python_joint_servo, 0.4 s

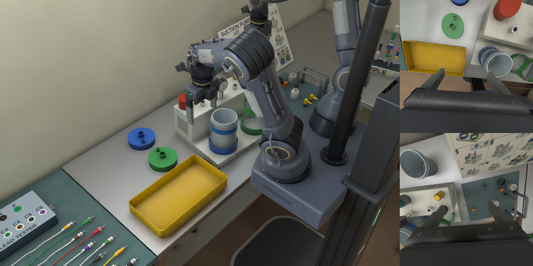R joints -13 28 -13 92 -16 63 16, 487 -229 249, -1 0 -100, -13 -99 0, 103. L joints 25 8 34 118 -28 61 26, 356 223 259, 0 -1 -100, 4 -100 1, 103. Torso joints 580. Base. Camera -383 999 1121, 52 -54 -66, -72 -70 0
right.servo_j([-0.222, 0.484, -0.223, 1.604, -0.280, 1.095, 0.288])
right.gripper.move(0.103)
left.servo_j([0.433, 0.141, 0.589, 2.064, -0.482, 1.067, 0.449])
left.gripper.move(0.103)
torso.move(0.580)
base.move(0.000, 0.000, 0.000)

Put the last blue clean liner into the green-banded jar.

right.servo_j([-0.278, 0.748, -0.187, 1.371, -0.252, 1.098, 0.376])
left.servo_j([0.595, 0.014, 0.457, 1.925, -0.378, 1.187, 0.102])
